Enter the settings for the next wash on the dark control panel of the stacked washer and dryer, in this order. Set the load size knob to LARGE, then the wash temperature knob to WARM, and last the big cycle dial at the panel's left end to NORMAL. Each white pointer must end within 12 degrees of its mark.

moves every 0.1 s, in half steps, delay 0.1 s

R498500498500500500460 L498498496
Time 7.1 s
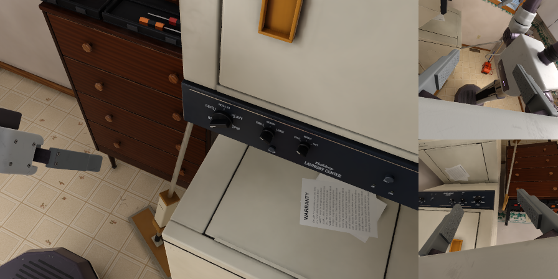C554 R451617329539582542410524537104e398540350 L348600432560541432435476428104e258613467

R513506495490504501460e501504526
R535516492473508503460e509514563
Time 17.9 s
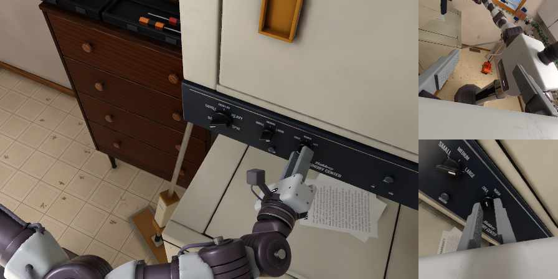C554 R550656361543500590545413479022e453652291 L349600432560541432435476428104e258613467

hold
hold
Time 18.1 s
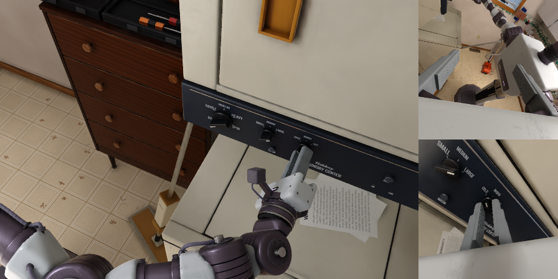C554 R550656361543500590545413479008e453652291 L349600432560541432435476428104e258613467

hold
hold
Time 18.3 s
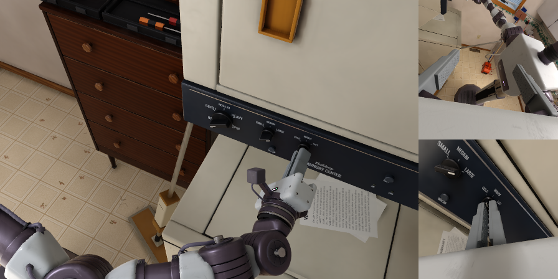C554 R550656361543500590545413479006e453652291 L349600432560541432435476428104e257613467

hold
hold
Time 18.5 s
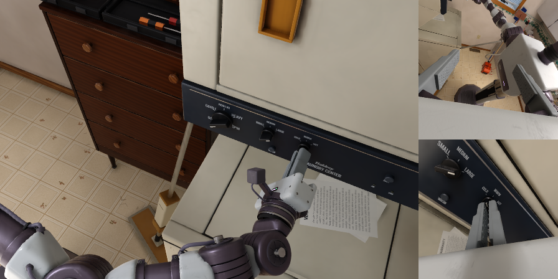C554 R550656361543500590545413479006e453652291 L349600432560541432435476428104e258613467

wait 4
R494496499
hold
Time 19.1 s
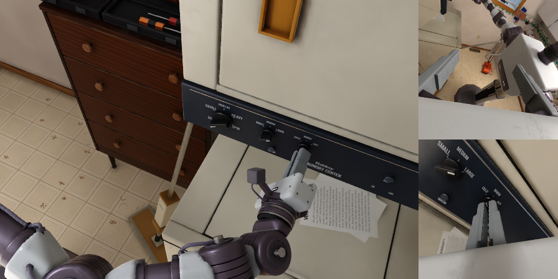C554 R550656361543500590545413479006e453652291 L349600432560541432435476428104e258613467

hold
hold
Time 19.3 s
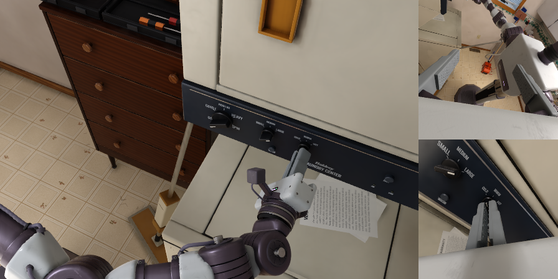C554 R550656361543500590545413479006e453653291 L349600432560541432435476428104e257613467

R494496499513500524500
R494496499525500549500
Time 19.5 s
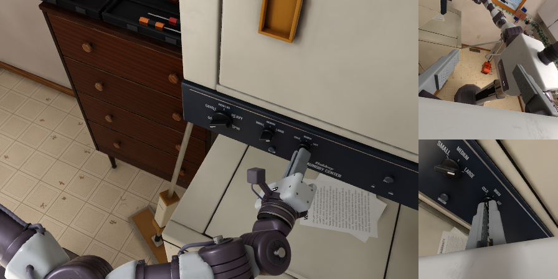C554 R550656361543500590547415478006e453653291 L349600432560541432435476428104e257613467

R494496499531500564500
R496496500534500570500
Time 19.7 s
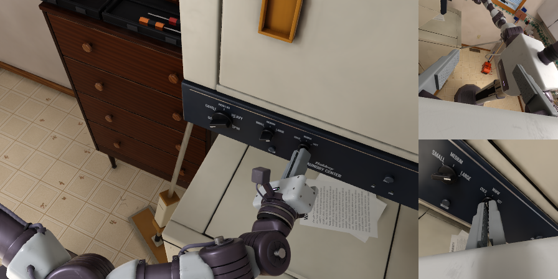C554 R550656361543500590564430469006e453654292 L349600432560541432435476428104e257613467

R496494500536500573500
R496494500536500571500
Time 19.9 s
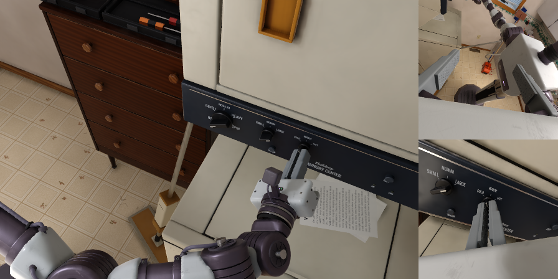C554 R550656361543500590580454462006e454655294 L349600432560541432435476428104e257613467

R496494500531500560500
R496494500523500547500
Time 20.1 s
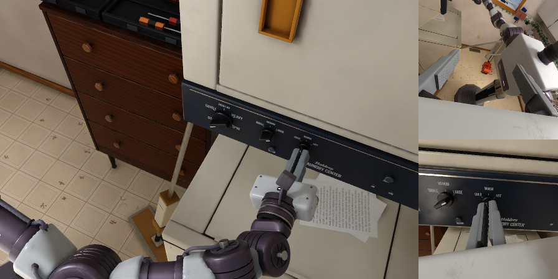C554 R550656361543500590589482458006e455655296 L349600432560541432435476428104e257613467

R496494500513500526500
hold
